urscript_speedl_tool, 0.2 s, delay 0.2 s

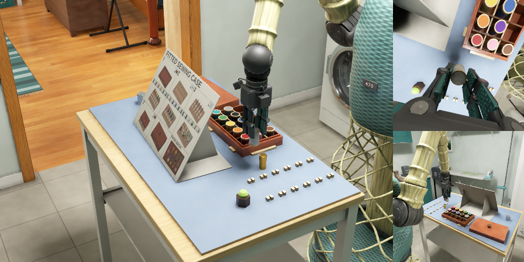R 157 882 1485, -1 100 0, 88 1 47, 30. Base. Camera 1032, -1 51 86, 100 3 0

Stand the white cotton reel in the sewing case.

speedl(in_tool([0.174, 0.151, 0.020, 0.00, 0.00, 0.00]), a=5)
rq_move(196)
set_base([0.000, 0.000, 0.00])
